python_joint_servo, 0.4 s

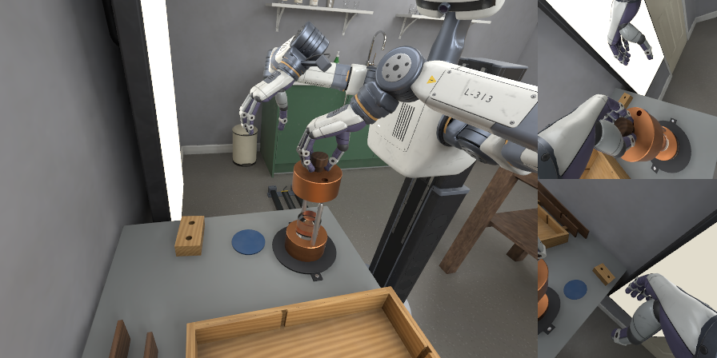R joints 93 25 -69 114 -116 100 -108, 500 -15 271, 0 0 -100, 98 18 0, 71, tips 15 4 124, 21 89 125, 4 90 126, -12 90 122, -28 92 108. L joints 122 65 -100 135 90 -65 40, 418 163 258, 0 0 -100, -83 56 0, 17, tips 14 -32 123, 22 -64 125, 4 -65 125, -12 -61 122, -28 -63 109. Torso joints 678. Camera 655 618 529, -22 -81 -54, -97 22 7
right.servo_j([1.615, 0.432, -1.211, 1.989, -2.027, 1.744, -1.892])
right.gripper.move(0.071)
right.move_thumb(0.015, 0.004, 0.124)
right.move_index(0.021, 0.089, 0.125)
right.move_middle(0.004, 0.090, 0.126)
right.move_ring(-0.012, 0.090, 0.122)
right.move_little(-0.028, 0.092, 0.108)
left.servo_j([2.131, 1.135, -1.744, 2.351, 1.574, -1.128, 0.698])
left.gripper.move(0.017)
left.move_thumb(0.014, -0.032, 0.123)
left.move_index(0.022, -0.064, 0.125)
left.move_middle(0.004, -0.065, 0.125)
left.move_ring(-0.012, -0.061, 0.122)
left.move_little(-0.028, -0.063, 0.109)
torso.move(0.678)

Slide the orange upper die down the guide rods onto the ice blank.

right.servo_j([1.615, 0.433, -1.211, 1.992, -2.027, 1.745, -1.890])
right.move_thumb(0.015, 0.003, 0.125)
right.move_ring(-0.012, 0.089, 0.122)
right.move_little(-0.027, 0.092, 0.108)
left.servo_j([2.118, 1.131, -1.758, 2.406, 1.473, -1.131, 0.786])
left.gripper.move(0.003)
left.move_thumb(0.018, -0.057, 0.113)
left.move_index(0.020, -0.048, 0.119)
left.move_middle(0.004, -0.055, 0.120)
